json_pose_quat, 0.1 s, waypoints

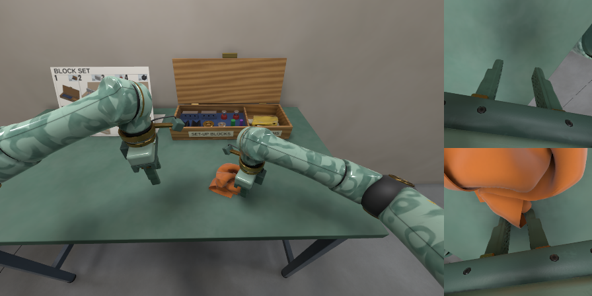R 461 -79 875, 1 2 -100, 88 -47 0, 24. L 439 180 994, 0 1 -100, -97 -24 0, 43. Base. Head 0 43. Camera 164 0 1342, 73 0 -68, 0 -100 0
{"right": {"position": [0.461, -0.079, 0.875], "rotation": [0.005, -0.858, -0.514, -0.007], "gripper": 0.024}, "left": {"position": [0.439, 0.180, 0.994], "rotation": [0.005, -0.789, 0.615, 0.003], "gripper": 0.043}, "base": [0.000, 0.000, 0.000], "head": [-0.002, 0.750]}

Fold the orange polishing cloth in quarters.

{"right": {"position": [0.460, -0.080, 0.875], "rotation": [0.005, -0.858, -0.513, -0.008]}, "left": {"position": [0.438, 0.180, 0.994], "rotation": [0.004, -0.788, 0.615, 0.003]}, "base": [-0.001, 0.000, -0.001], "head": [0.013, 0.750]}
